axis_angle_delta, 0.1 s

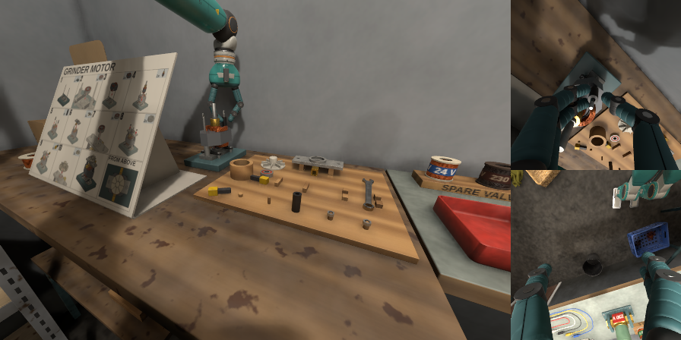R 304 -357 194, 0 0 -100, 0 100 0, 126, tips 0 -75 146, 12 74 147, -12 74 147. L 531 547 128, -3 3 -100, 86 -51 -5, 15, tips 0 17 145, 12 -16 147, -12 -16 147. Base. Head 44 23. Camera 174 65 194, 66 65 -38, 70 -71 0

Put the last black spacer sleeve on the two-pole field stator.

right position: 0.0 0.0 0.0
left position: 0.0 0.0 0.0; gripper: 2.2; thumb: 0.0 0.3 0.0; index: 0.0 -0.4 0.0; middle: 0.0 -0.4 0.0
